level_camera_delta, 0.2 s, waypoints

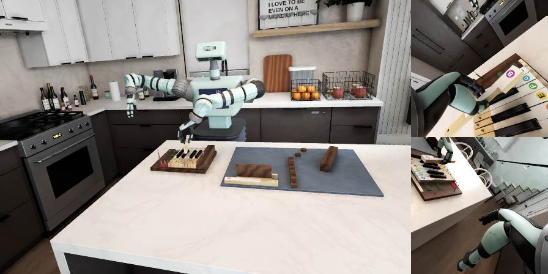R -437 329 1449, 0 100 0, -4 0 -100, 81, tips 13 -10 103, 20 89 104, 5 90 105. L -123 423 1187, 0 100 2, 100 0 2, 8, tips 13 -29 104, 20 -50 105, 6 -50 105. Base. Camera 1450, -3 33 95, 100 8 0

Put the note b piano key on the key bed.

R500500500t500500499i500500500m500500500 L456504525500519501492t501492497i499504499m499504498 B500500500
